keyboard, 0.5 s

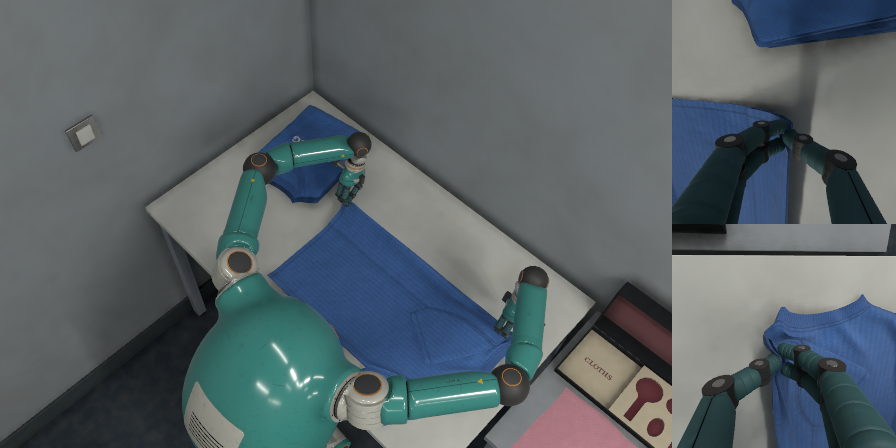R 464 1721 797, -13 98 -13, -71 -18 -68, 0, tips 0 -11 143, 12 1 147, -12 3 146. L 32 1719 1245, -13 98 -13, 70 18 69, 0, tips 0 6 145, 12 -5 146, -12 -5 146. Base. Camera 1801, 0 83 56, 100 0 0

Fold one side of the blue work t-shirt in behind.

R> d11 f22 w10 k3 j3 L> d13 f22 w11 k3 j3
